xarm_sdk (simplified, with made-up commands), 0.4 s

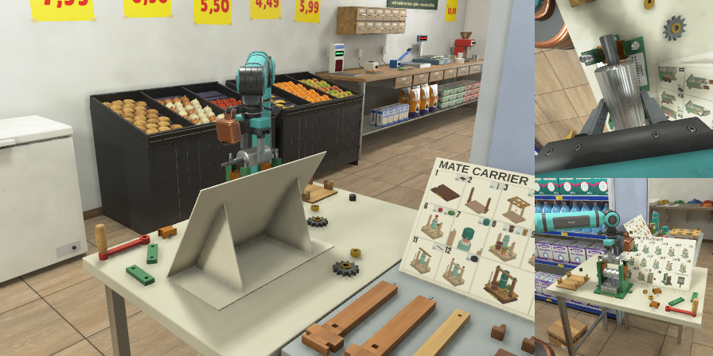R 647 -309 1024, 0 0 -100, 93 36 0, 55. Base. Camera 1889 -863 1401, -85 42 -31, 44 90 0
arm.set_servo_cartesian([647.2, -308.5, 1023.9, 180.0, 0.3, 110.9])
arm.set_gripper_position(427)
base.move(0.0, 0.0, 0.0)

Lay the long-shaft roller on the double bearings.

arm.set_servo_cartesian([646.8, -308.8, 994.5, 180.0, 0.2, 110.9])
arm.set_gripper_position(350)
base.move(0.0, 0.1, 0.0)
